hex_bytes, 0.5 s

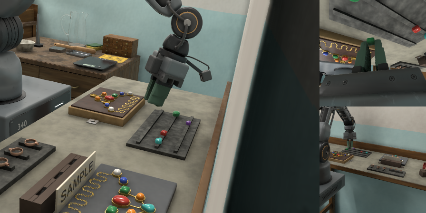R 24 261 772, -25 96 -12, 42 0 -91, 12. Camera 1166, 5 34 94, 99 -14 0

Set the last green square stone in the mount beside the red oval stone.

6286AA8326E78013E8FF4
